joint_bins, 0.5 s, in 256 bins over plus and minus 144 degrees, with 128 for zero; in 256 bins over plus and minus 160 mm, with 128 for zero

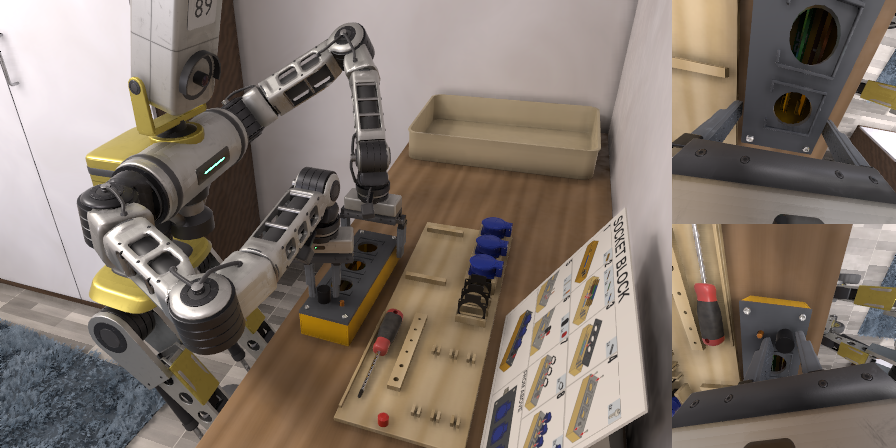R joints 84 32 -78 117 -91 100 158, 360 -84 83, 1 0 -100, -96 -28 -1, 32. L joints 125 28 -134 115 -68 57 154, 389 133 47, 0 0 -100, -100 6 0, 110. Torso joints 310. Base. Camera 675 -836 707, -31 80 -51, 94 34 -4

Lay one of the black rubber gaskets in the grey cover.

131 134 129 122 131 129 101 65 131 131 134 121 137 135 119 162 128 128 128 128
